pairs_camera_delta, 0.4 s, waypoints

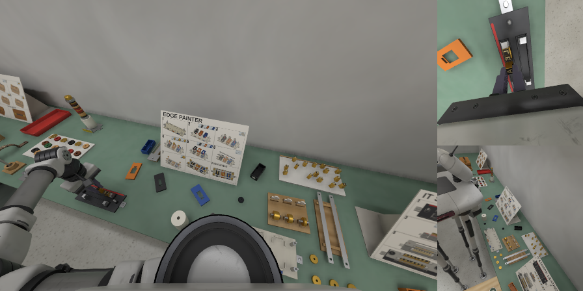R -533 189 641, 0 66 75, -28 72 -63, 12. Base. Head 0 49. Camera 674, 0 -66 -75

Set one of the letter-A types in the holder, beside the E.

position x=+0 y=+15 z=+17 grip=-12 | base forward=+0 left=+0 turn_left=+0.0 | head pan=-0.1 tilt=+0.0
